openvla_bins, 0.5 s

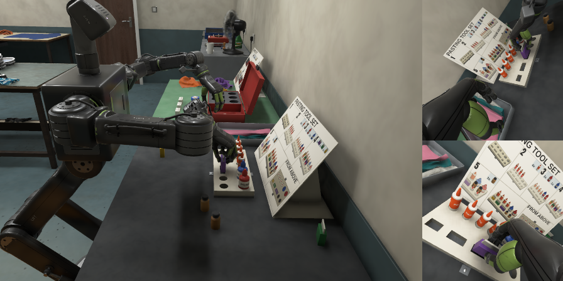R 45 69 1099, -3 89 46, 100 4 1, 13, tips 15 34 124, 23 62 125, 6 62 125, -10 43 56, -22 41 51. L 1 -145 1309, -1 90 44, -79 -28 55, 43, tips 15 -17 124, 23 -76 126, 7 -76 126, -10 -40 66, -21 -39 60. Base. Camera 620, 2 -90 -44

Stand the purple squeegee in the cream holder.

128 132 130 128 128 128 0 128 128 128 128 128 128 128 128 128 128 128 128 128 128 128 128 128 128 128 128 128 116 128 128 128 128 128 128 128 128 128 128 128 128 128 128 128 128 128 128
